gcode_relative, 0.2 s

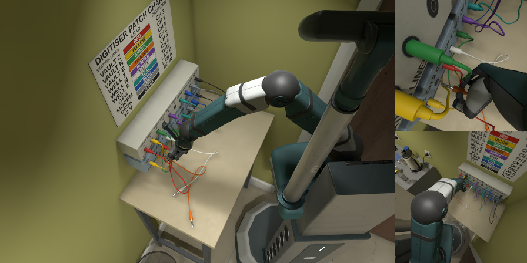R 157 599 975, -35 67 -65, 56 -41 -72, 1, tips 18 34 107, 19 56 108, 6 45 63. Base. Camera -418 452 2004, 57 2 -82, -3 -100 -4

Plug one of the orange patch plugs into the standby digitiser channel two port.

G91 G1 X0.0 Y0.0 Z0.0 A0.0 B0.0 C0.0 S0.5
